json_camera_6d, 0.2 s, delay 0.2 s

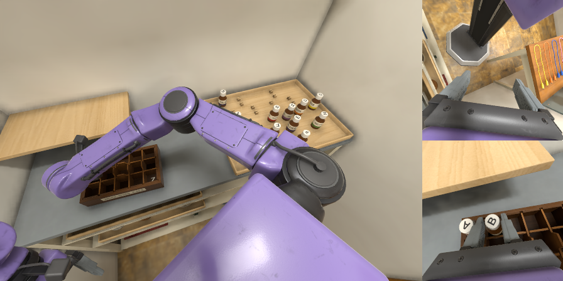R -396 64 623, -18 -16 97, 97 -22 14, 37. L -275 332 346, 35 79 50, -18 58 -79, 94. Base. Head -44 55. Camera 639, 0 -57 -82
{"right": {"position": [-0.396, 0.064, 0.623], "rotation": [-0.188, -0.963, -0.194, 0.965, -0.217, 0.144], "gripper": 0.037}, "left": {"position": [-0.275, 0.332, 0.346], "rotation": [0.921, -0.185, -0.342, -0.179, 0.580, -0.795], "gripper": 0.094}, "base": [0.000, 0.000, 0.000], "head": [-0.768, 0.963]}

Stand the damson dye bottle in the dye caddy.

{"right": {"position": [-0.362, 0.013, 0.580], "rotation": [-0.194, -0.967, -0.165, 0.965, -0.219, 0.145], "gripper": 0.037}, "left": {"position": [-0.275, 0.332, 0.346], "rotation": [0.921, -0.184, -0.342, -0.179, 0.580, -0.795], "gripper": 0.094}, "base": [0.000, 0.000, 0.000], "head": [-0.767, 0.963]}
